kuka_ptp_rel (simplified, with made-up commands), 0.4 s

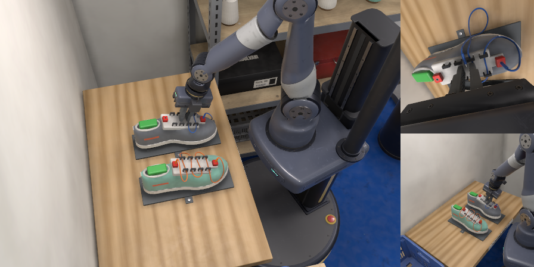R joints 37 17 120 13 27 59, 351 -187 120, 28 -8 -96, -92 27 -29, 12. Torso joints 540. Base. Camera 706 562 1239, -27 -49 -83, -88 48 0

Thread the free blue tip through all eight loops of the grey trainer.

PTP_REL {A1 2.02, A2 -2.84, A3 -0.80, A4 -0.45, A5 3.87, A6 -1.14}
